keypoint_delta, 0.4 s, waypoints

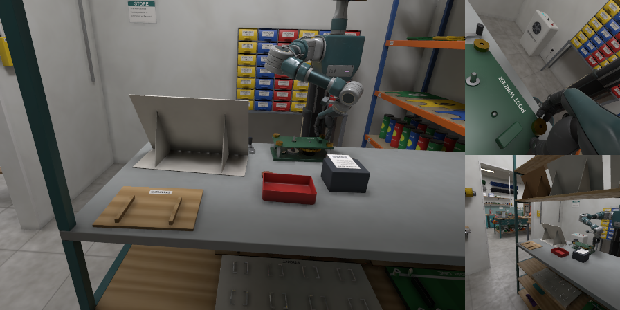R 399 375 1122, 1 100 -1, -35 1 94, 34, tips 15 22 124, 24 71 125, 6 71 125, -10 41 65, -22 39 58. Base. Camera 455, 1 39 92, 100 -2 0

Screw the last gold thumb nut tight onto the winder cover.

R501499500527501534471501463t500500501m500500500r500499501l500500501 B500500500
